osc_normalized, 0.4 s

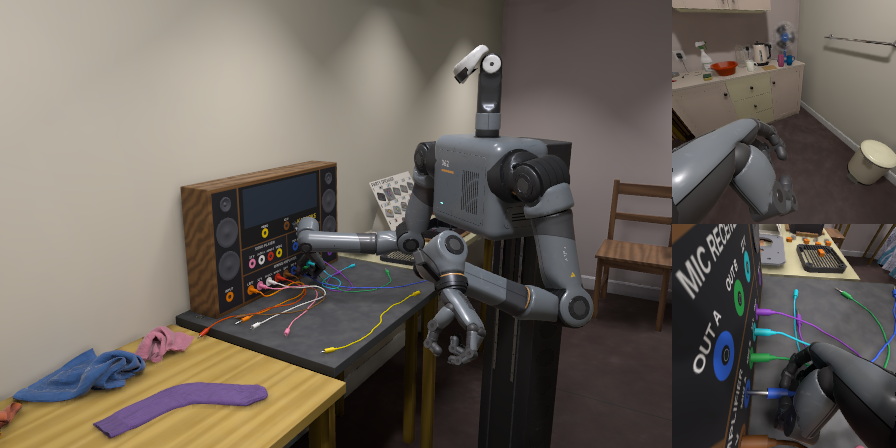R 368 -607 32, 44 -29 -85, -90 -17 -40, 1, tips 16 33 108, 25 56 109, 6 46 63, -14 43 57. L 427 406 210, 53 11 -84, 39 -91 13, 10, tips 18 -28 107, 26 -64 109, 6 -44 75, -13 -40 67. Base. Camera 942 1170 702, -36 -90 -25, -93 37 -1

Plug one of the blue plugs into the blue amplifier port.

[0.006, -0.028, 0.039, 0.000, 0.000, 0.000, 1.00, 0.000, 0.000, 0.000, 0.000, 0.000, 0.000, 0.000, 0.000, 0.000, 0.000, 0.000, 0.000, 0.000, 0.000, 0.000, 0.000, 0.000, 0.000, 0.79, 0.000, 0.000, 0.000, 0.000, 0.000, 0.000, 0.000, 0.000, 0.000, 0.000, 0.000, 0.000, 0.000, 0.000, 0.000]
